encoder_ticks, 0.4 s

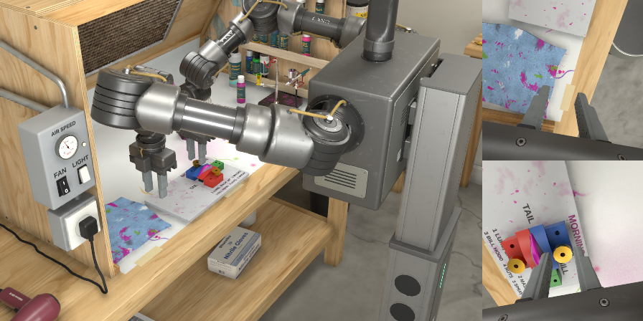R joints 102 -3 -127 79 -54 18 -86, 557 -37 66, 0 0 -100, 99 -17 0, 30. L joints 109 32 -117 112 -69 9 71, 493 240 145, 0 0 -100, -99 10 0, 35. Torso joints 726. Base. Camera -316 1232 1025, 42 -73 -53, -87 -49 -1
3203,2013,599,2951,1431,2250,1069,30,3289,2418,718,3321,1265,2149,2859,35,726,0,0,2048

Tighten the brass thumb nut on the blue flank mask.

3213,2002,564,2954,1471,2263,424,30,3289,2418,718,3321,1265,2149,2859,35,726,0,0,2048
